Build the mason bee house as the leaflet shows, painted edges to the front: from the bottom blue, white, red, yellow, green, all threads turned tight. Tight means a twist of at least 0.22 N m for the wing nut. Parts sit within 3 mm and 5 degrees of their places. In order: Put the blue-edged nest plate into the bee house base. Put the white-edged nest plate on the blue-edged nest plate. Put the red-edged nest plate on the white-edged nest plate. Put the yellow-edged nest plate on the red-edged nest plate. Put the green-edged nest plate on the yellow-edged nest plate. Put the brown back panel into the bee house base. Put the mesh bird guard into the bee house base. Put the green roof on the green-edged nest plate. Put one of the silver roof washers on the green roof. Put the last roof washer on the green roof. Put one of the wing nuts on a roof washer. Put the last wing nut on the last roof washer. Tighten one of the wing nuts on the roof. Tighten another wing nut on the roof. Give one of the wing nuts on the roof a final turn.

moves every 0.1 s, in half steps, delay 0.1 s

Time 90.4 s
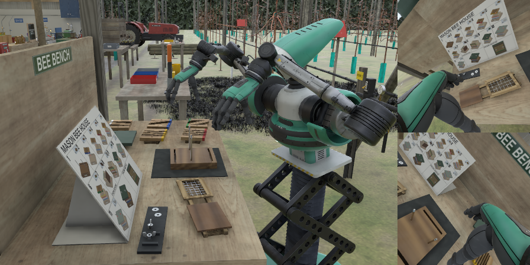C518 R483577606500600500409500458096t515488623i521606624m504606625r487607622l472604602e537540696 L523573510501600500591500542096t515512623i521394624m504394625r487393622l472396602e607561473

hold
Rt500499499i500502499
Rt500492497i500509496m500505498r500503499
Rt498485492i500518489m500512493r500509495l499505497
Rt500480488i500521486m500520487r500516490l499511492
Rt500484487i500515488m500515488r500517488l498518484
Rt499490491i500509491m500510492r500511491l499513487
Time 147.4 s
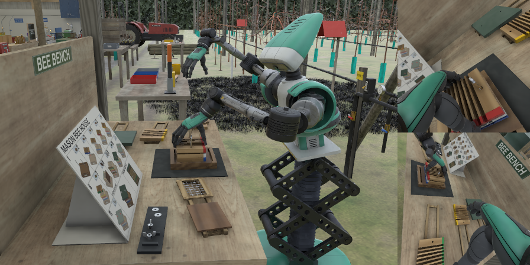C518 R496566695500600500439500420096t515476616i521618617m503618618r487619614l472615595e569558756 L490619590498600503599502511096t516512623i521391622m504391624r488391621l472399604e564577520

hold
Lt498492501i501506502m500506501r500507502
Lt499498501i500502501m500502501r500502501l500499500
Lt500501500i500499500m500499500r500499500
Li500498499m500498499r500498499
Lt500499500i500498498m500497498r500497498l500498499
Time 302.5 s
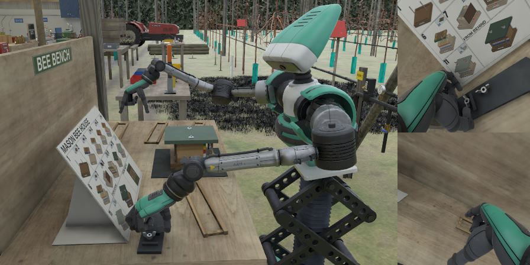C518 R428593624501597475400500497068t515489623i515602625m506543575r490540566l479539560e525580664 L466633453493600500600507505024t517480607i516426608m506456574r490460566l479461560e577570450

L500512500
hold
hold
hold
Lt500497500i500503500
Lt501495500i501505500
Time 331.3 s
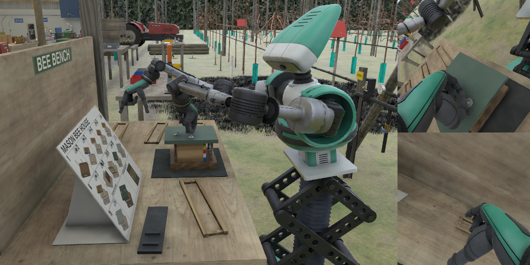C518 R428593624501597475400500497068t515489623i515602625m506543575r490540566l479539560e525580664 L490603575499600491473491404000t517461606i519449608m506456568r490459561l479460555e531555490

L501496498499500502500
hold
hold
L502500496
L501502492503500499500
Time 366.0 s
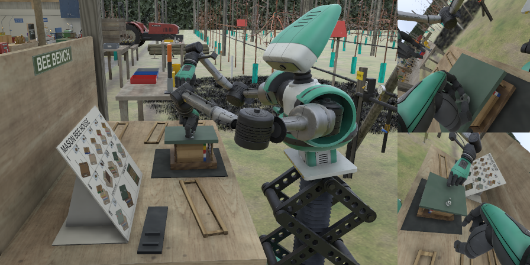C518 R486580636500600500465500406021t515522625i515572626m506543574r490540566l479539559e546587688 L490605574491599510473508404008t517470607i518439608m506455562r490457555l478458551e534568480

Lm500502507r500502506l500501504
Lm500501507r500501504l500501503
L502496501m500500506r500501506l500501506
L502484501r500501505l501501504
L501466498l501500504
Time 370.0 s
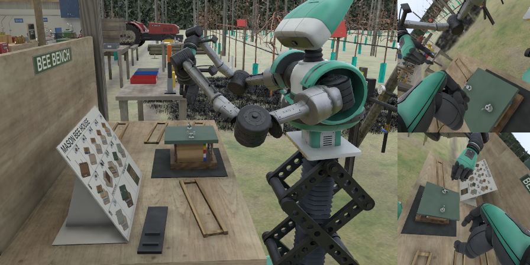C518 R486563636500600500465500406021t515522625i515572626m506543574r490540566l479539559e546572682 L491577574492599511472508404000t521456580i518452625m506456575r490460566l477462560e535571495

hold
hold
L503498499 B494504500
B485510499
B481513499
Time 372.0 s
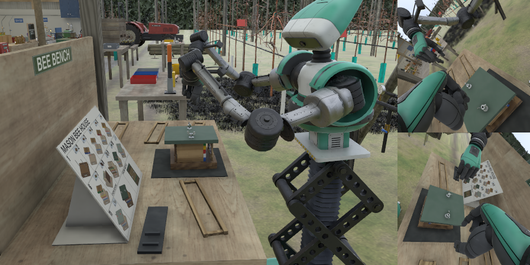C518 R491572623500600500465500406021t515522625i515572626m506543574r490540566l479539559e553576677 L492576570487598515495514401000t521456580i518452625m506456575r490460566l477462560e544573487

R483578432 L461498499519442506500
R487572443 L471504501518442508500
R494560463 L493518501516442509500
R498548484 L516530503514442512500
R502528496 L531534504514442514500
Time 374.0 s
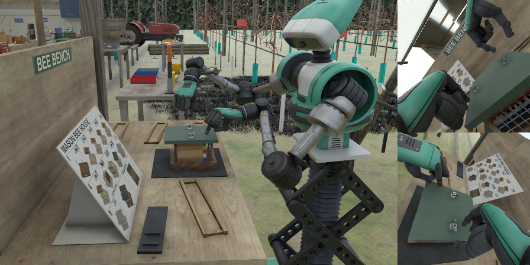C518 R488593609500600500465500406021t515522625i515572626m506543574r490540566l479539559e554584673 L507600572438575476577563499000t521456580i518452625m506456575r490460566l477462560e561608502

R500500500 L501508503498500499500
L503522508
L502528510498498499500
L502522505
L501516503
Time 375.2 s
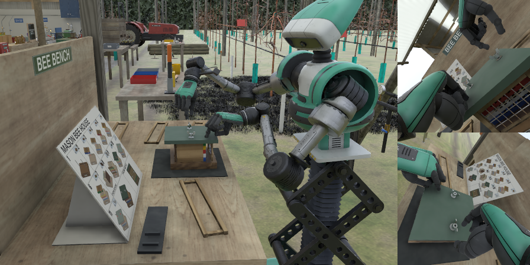C518 R488593609500600500465500406021t515522625i515572626m506543574r490540566l479539559e554584673 L508604573438574475577564499000t521456580i516448626m506456575r490460566l477462560e562609503

Li501507498
Li501508497
hold
Li502509497
Li501507498
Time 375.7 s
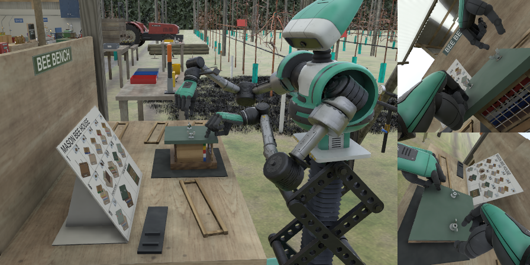C518 R488593609500600500465500406021t515522625i515572626m506543574r490540566l479539559e554584673 L508604573438574475577564499000t521456580i516448626m506456575r490460566l477462560e562609503

R495506502 Li501508497
R493518506500498500500 Li502511496
R493528506
R495530502
R501524507501500498500
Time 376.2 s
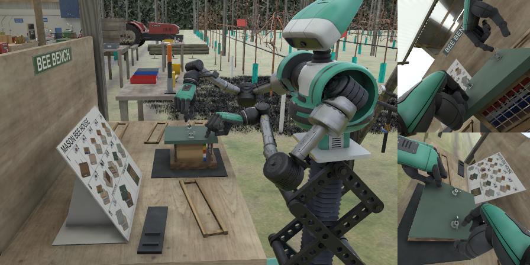C518 R487598609500600500466500406021t515522625i515572626m506543574r490540566l479539559e555586674 L508604573438574475577564499000t521456580i517449626m506456575r490460566l477462560e562609503

R509512519 Li502512496
R517504520
R527502509 Li502513495
R528502496 Li502514495
R527500483i501495499 L498516499
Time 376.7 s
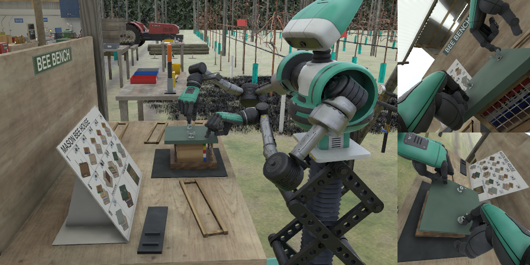C518 R492599612500600500465500406022t515522625i514575626m506543574r490540566l479539559e560586678 L507604573438574475577564499000t521456580i517450625m506456575r490460566l477462560e562609503

R520502474i501495499 Li503514495
R509502467i501498499 Li502512495
R497502466 L498516499
R484502471i500503501 L497516501i498514494
R475502483
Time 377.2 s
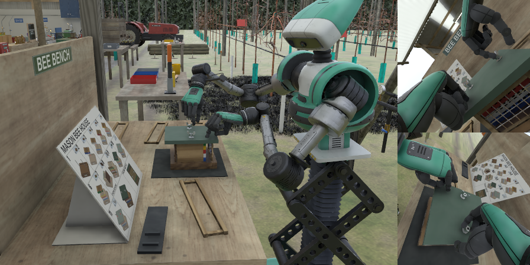C518 R494599605500600500465500406018t515522625i516567624m506543574r490540566l479539559e557588675 L507604574438574475577564499000t521456580i517451625m506456575r490460566l477462560e562609503

R469502491i500505501
R470502505i499506501
R471500518i499506501 L498516504498502495500i497512495
R479500530
R488500534i499503500
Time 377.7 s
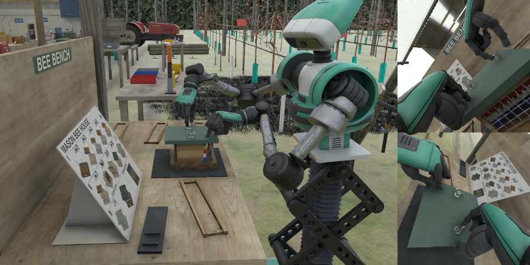C518 R487600607501600500466500406022t515522625i516574626m506543574r490540566l479539559e554587672 L507604574438574475577564498000t521456580i518453624m506456575r490460566l477462560e562609503

R501500533i499499500
R512500529i499496499
R520500519i500493499 Li502510496
R527502509i500492499
R529502497i501491499 Li501510496
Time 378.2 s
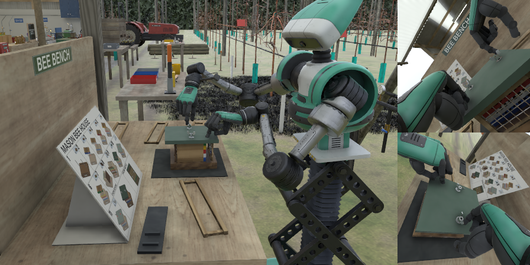C518 R490600612500600500465500406023t515522625i513577626m506543574r490540566l479539559e559586677 L507604574438575475577564498000t521456580i518453624m506456575r490460566l477462560e562609503

R529500484i502491499
R522500474i502491499 Li501509496
R514502467i502493499
R499502467 Li501508497
R486502470t500501500i500503501
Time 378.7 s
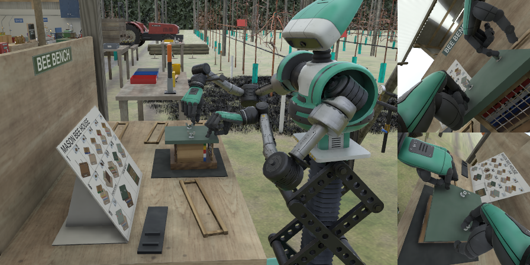C518 R494600606500600500465500406016t515522625i516563624m506543574r490540566l479539559e558588676 L507604574438574475577564498000t521456580i517453624m506456575r490460566l477462560e562609503

R478502480i499506502
R473502493i499508502
R470502505i499509502
R471500518i499508501
R478500527i498508501
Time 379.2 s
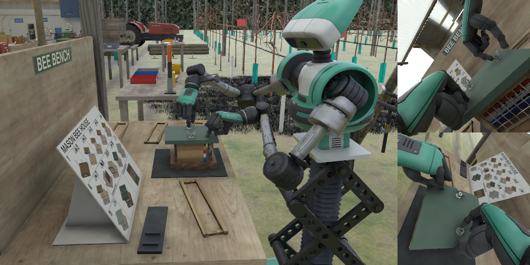C518 R488600605501600500466500406020t515522625i516571626m506543574r490540566l479539559e554587672 L507604574438575475577564498000t521456580i517452624m506456575r490460566l477462560e562609503

R488500534 L499514497
R501500533
R512502529i499497499
R521502522i500495499
R527500509i500492499
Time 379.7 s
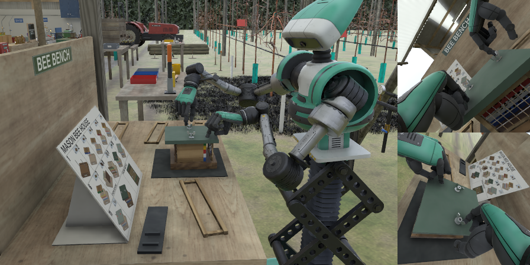C518 R489600612500600500466500406024t515522625i513579626m506543574r490540566l479539559e558587676 L507604574438575475577564498000t521456580i517453624m506456575r490460566l477462560e562609503

R529500497i501490499 Li501508496
R529500484i502490499 L500516496
R522502474i502491499 L500514496i500507497
R514502467i502492499
R499502467
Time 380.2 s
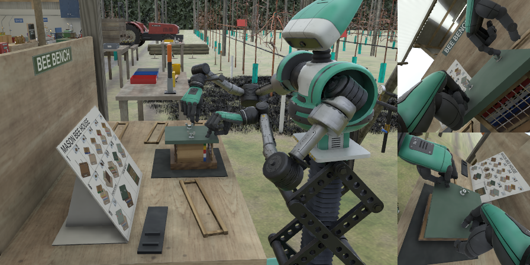C518 R494600608500600500465500406017t515522625i516565624m506543574r490540566l479539559e560588677 L507604574438575475577564498000t521456580i517453624m506456575r490460566l477462560e562609503

R486502470i500502501
R477502482i500505502 Li500506497
R472502495i499508502
R477502503i499509502 Li500505497
R486500503i498509501 Li499505498
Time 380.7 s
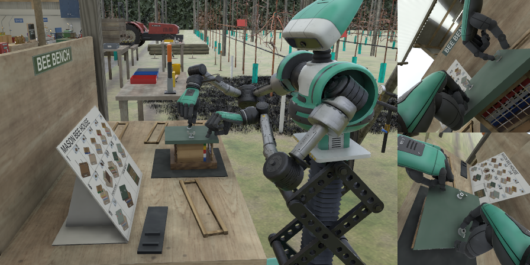C518 R490600604501600500466500406017t515523625i516566625m506543574r490540566l479539559e555588672 L507604574438575475577564498000t521456580i517453624m506456575r490460566l477462560e562609503

Ri498509501 Li499504498
Ri498507500 Li499504498
Li499503498
R491500505 Li498503498
R483500515i499501500 L497516497i498502499
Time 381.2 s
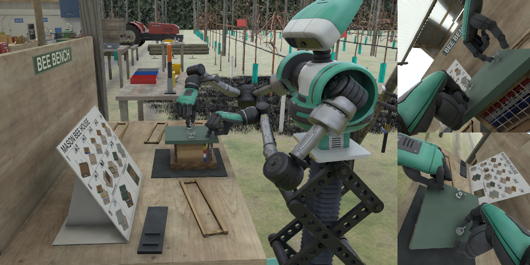C518 R489600605500600500466500406021t515523625i515575626m506543574r490540566l479539559e555587672 L508604574438575475577564498000t521456580i517452624m506456575r490460566l477462560e562609503

R482500523i499499500
R488502530 Li498502499
R499502532i499497499 Li498502499
R512502529i500495499 Li498501499
R520502519i500493499
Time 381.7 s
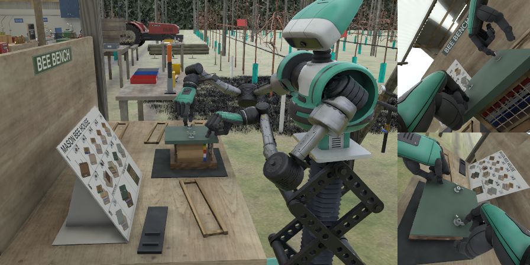C518 R488600611500600500466500406023t515522625i514578626m506543574r490540566l479539559e557587675 L508604574438575476577564498000t521456580i517451625m506456575r490460566l477462560e562609503

R525502508i501492499 Li497501499
R528502496i502491499
R527500483i502491499 Li497500499
R522502474i501493500
R511502468i501497500 Li497500499
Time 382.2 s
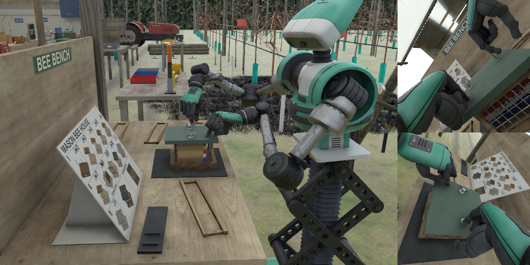C518 R494600610500600500465500406017t515522625i515567624m506543574r490540566l479539559e560587677 L508604574438575475577563498000t521456580i517451625m506456575r490460566l477462560e562609503

R497502466i500501501 Li497500499
R485502470i500504501 Li497500499
R476502479i500506501
R471502492i499507501 Li497500499
R468502504i499508502 L495516496i497500499
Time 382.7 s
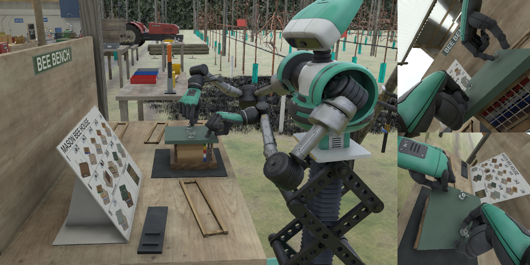C518 R491600604501600500466500406017t515523625i516566625m506543574r490540566l479539559e556588673 L508604574438575475577564498000t521456580i517450625m506456575r490460566l477462560e562609503

R470502515i499508501 Li497500499
R477502525i499508501 Li497500499
R484502532
R497502533i499501500
R509502530i499497500
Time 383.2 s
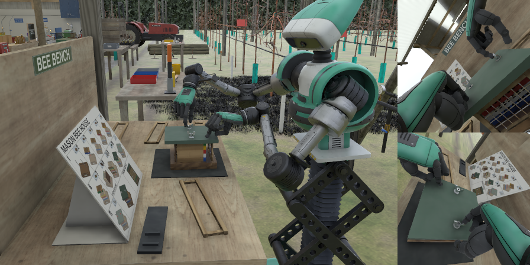C518 R487600610500600500466500406023t515523625i515579626m506543574r490540566l479539559e556587673 L508604574438575476577564498000t521456580i517449625m506456575r490460566l477462560e562609503

R519502523i499494499 Li497500499
R525502513i500491499
R526502500i501489499e520496519
R528502486i502489499
R523502475i502490499
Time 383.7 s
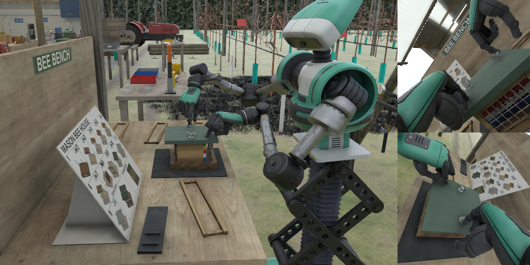C518 R493600611500600500465500406020t515522625i514572625m506543574r490540566l479539559e560586678 L508604574438575475577564498000t521456580i517450625m506456575r490460566l477462560e562609503

R513502469
R499502467 Li497500499
R486502470i500503500 Li497500499
R476502479i499505501
R470502489i499507501
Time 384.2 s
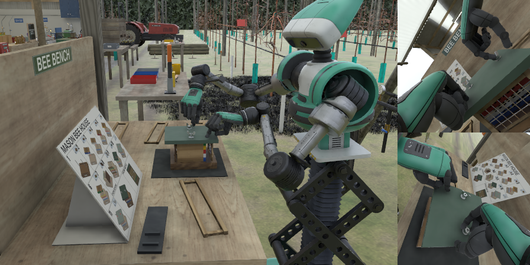C518 R493600604500600500466500406016t515523625i516564624m506543574r490540566l479539559e557587674 L508604574438575475577564498000t521456580i517449625m506456575r490460566l477462560e562609503

R467502501i499508502
R468502515i499509502
R475502524i499508501
R484502532i498505500
R497500533
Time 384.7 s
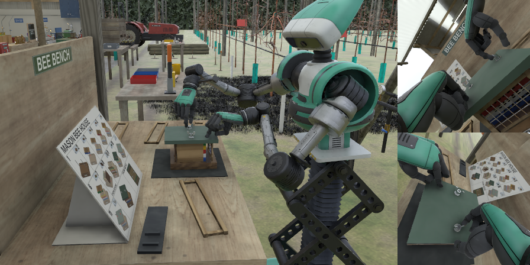C518 R487600608500600500466500406022t515523625i515577626m506543574r490540566l479539559e555586673 L508604574438575476577564498000t521456580i517449625m506456575r490460566l477462560e562609503

R507502531i499498500
R516502524i500494499
R523502512i500491499 Li498501499
R520500504i501489499
R508494501i502488499 L497514497
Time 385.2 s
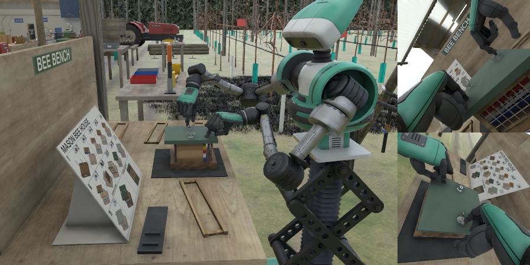C518 R490600612500600500465500406024t515522625i513580626m506543574r490540566l479539559e559586677 L508604574438575475577564498000t521456580i517449625m506456575r490460566l477462560e562609503

R500484500i502486499
R498468499i503486498
R500466500i503486498
R497482501i501496500
Ri499504501
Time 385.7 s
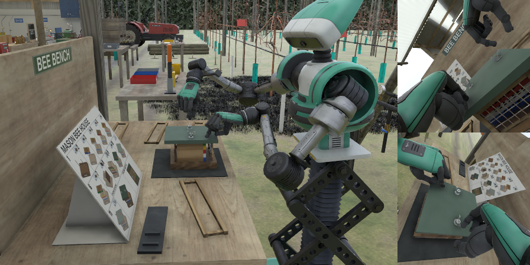C518 R490595612500600500465500406016t515523625i516565624m506543574r490540566l479539559e557584676 L508604574438575475577564498000t521456580i516448626m506456575r490460566l477462560e562609503

Ri499506501 Li498502499
R498502499
hold
Ri500501500
R496502498
hold
Li498503499
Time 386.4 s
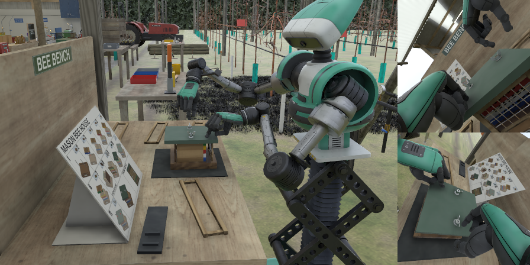C518 R490595612500600500465500406019t515523625i515571625m506543574r490540566l479539559e557584676 L508604574438575475577564498000t521456580i517449625m506456575r490460566l477462560e562609503

hold
Li499504498
R497500492
R498500462 L495516496i499506497
R500498428 L495516496i499506497
R499496410 Li499505498
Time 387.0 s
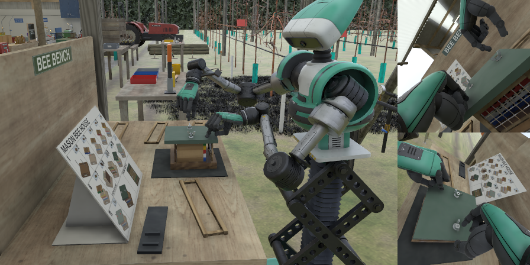C518 R490595604500600500465500406019t515523625i515571625m506543574r490540566l479539559e553585672 L508604574438574475577564498000t521456580i517449625m506456575r490460566l477462560e562609503

R499498409
R500498411
R500498413 L497514497
R499498424499502502500
R499498441
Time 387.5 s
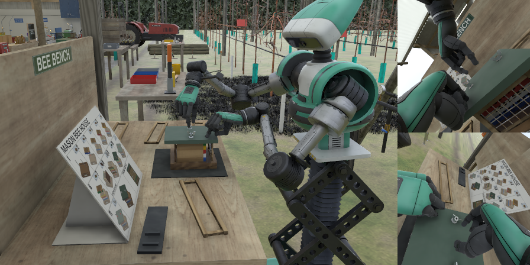C518 R490594581500600500465500406019t515523625i515571625m506543574r490540566l479539559e544586659 L508604574438574475577564498000t521456580i517450625m506456575r490460566l477462560e562609503

R499498467
hold
hold
hold
Li499504498
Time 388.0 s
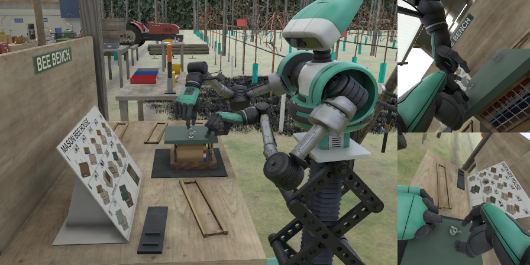C518 R490593577500600500465500406019t515523625i515571625m506543574r490540566l479539559e543586656 L508604574438574475577564498000t521456580i517450625m506456575r490460566l477462560e562609503

R498502499
R498512499
R497524501501498498500 Li499503498
R497528501
R497526503
R494518515
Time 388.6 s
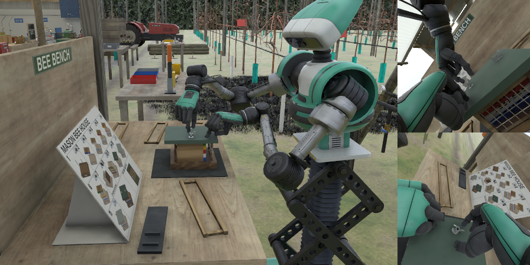C518 R490598577500600500466500406019t515523625i515571625m506543574r490540566l479539559e545588657 L508604574438574475577564498000t521456580i517450625m506456575r490460566l477462560e562609503

R491508527
R496500531
R507500529
R519502521i500495500
R526502511i500493500 Li499503498
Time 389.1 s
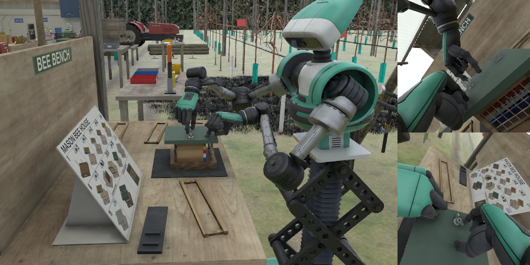C518 R491600583500600500466500406022t515523625i515576626m506543574r490540566l479539559e548589662 L508604574438575476577564498000t521456580i517450625m506456575r490460566l477462560e562609503

R527500498 Li499502498
R528500486i501492499
R522502474
R511502468i501498499
R499502465i501501500
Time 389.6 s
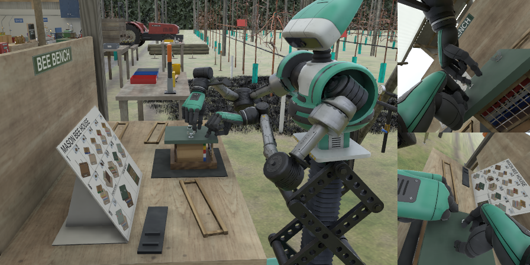C518 R497600581500600500465500406017t515523625i515566625m506543574r490540566l479539559e548590661 L508604574438574475577564498000t521456580i517450625m506456575r490460566l477462560e562609503

R489502469i500503501
R479502478i500505501
R470502489i499506501
R469502502i499507501
R470500514i499507501
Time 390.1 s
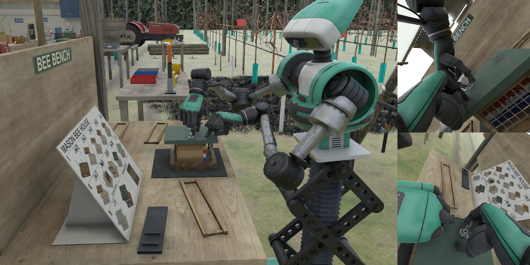C518 R493600575500600500466500406017t515523625i516567625m506543574r490540566l479539559e545589656 L508604574438574475577564498000t521456580i517449625m506456575r490460566l477462560e562609503

R477500525i499507501
R484502532
R496502535500502500500i499501500
R507500531i499497500
R517502522i499494499
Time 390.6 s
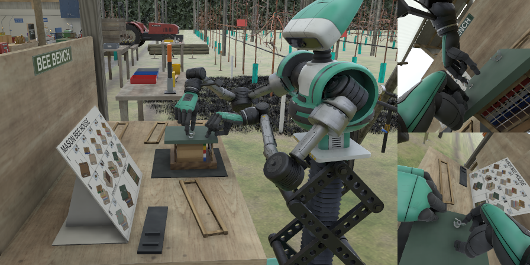C518 R490600582500600500466500406023t515523625i515579626m506543574r490540566l479539559e547588660 L508604574438575475577564498000t521456580i517449625m506456575r490460566l477462560e562609503

R525502513i500492499 Li499502499
R528502501i501490499
R529502488i502490499
R523502475i502491499
R516502468i502492499
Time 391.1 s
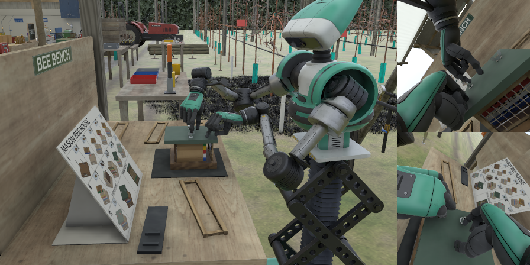C518 R496600582500600500465500407019t515522625i514570625m506543574r490540566l479539559e549590662 L508604574438575475577564498000t521456580i517450625m506456575r490460566l477462560e562609503

R501500466
R489502469i500502501
R479502478i499505501
R472502488i499507501
R469502502i499508501
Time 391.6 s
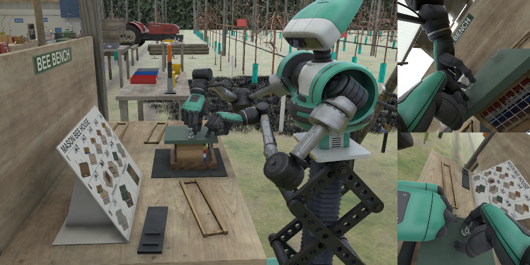C518 R495600575501600500465500406016t515523625i516564624m506543574r490540566l479539559e545589657 L508604574438574475577564498000t521456580i517449625m506456575r490460566l477462560e562609503

R470502514i499509501
R477500525i499508501
R484500532
R496502535
R506502533i499498500
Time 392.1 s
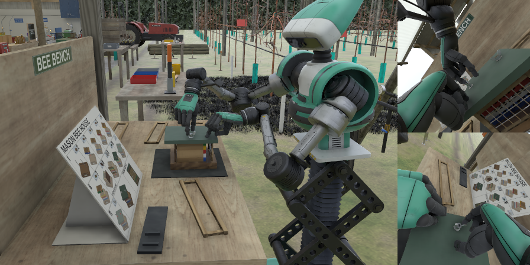C518 R490600580500600500466500406022t515523625i515577626m506543574r490540566l479539559e546588659 L508604574438575475577564498000t521456580i517449625m506456575r490460566l477462560e562609503

R519502523i499495500
R525502513i499492500
R528502501i501490500
R530502486i502489499
R529502473i502489499
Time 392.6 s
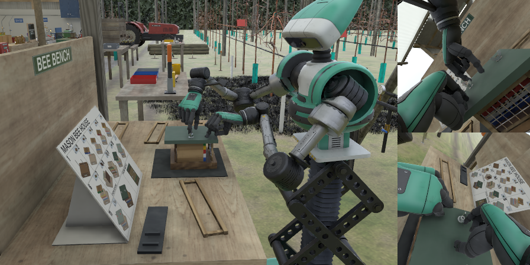C518 R494600583500600500464500407022t515522625i513576626m506543574r490540566l479539559e549590663 L507604574438575475577563498000t521456580i517450625m506456575r490460566l477462560e562609503

R518502468
R501502468
R487502473
R489502485i500504500
R494502493i500506501
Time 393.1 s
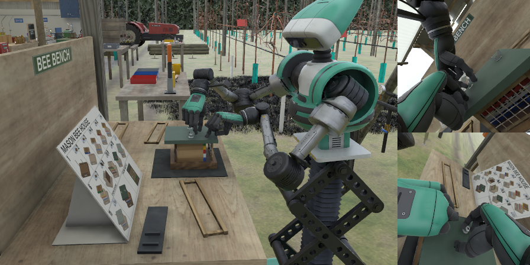C518 R496600576500600500465500406016t515522625i516563624m506543574r490540566l479539559e547590658 L508604574438574475577564498000t521456580i517449625m506456575r490460566l477462560e562609503

Ri499508501
Ri499509501
Ri499509501
R491502496i499508501 L497516497
R479502493i499507501
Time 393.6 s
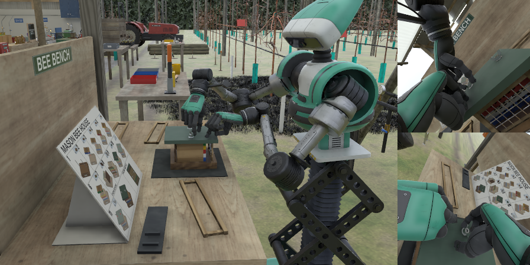C518 R496600576500600500465500406019t515523625i516570625m506544574r490540566l479539559e546590658 L508604574438574475577564498000t521456580i517449625m506456575r490460566l477462560e562609503

R473502497i499506500
R468500508
R473500519
R481502529i499502500
R493502532i499499500
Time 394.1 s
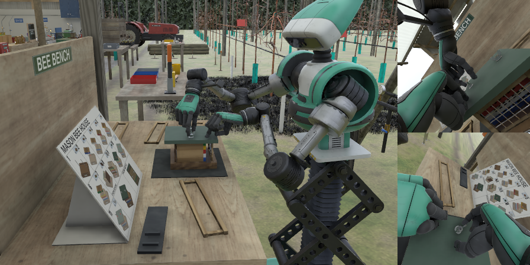C518 R490600578501600500466500406022t515523625i515576625m506544574r490540566l479539559e545589657 L508604574438574475577564498000t521456580i517449625m506456575r490460566l477462560e562609503

R501502533i499497500 Li500503498
R513502525i500494500
R523502518i500492500
R528502505i501491500
R529502493i501490499
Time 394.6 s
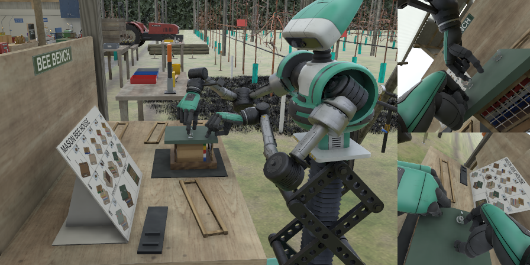C518 R493600584500600500465500406023t515522625i513578626m506543574r490540566l479539559e549590663 L508604574438574476577564498000t521456580i517449625m506456575r490460566l477462560e562609503

R526502480i502490499 Li500503498
R519502471i502493499
R508502466i501498500
R495502465 Li500504498
R483502473i500504501 Li500504498
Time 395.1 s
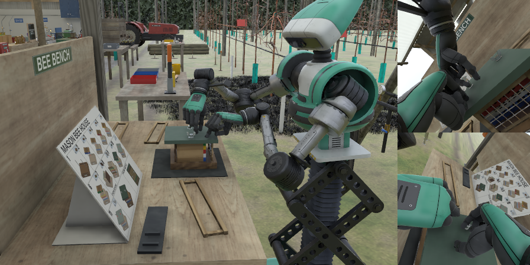C518 R497600578500600500465500406016t515523625i516564624m506543574r490540566l479539559e548590659 L508604574438574475577564498000t521456580i517449625m506456575r490460566l477462560e562609503

R475502483i499506501
R470502494i499508501
R469502507i499509501
R473502519i499509501 Li500504498
R478502527 Li500504498
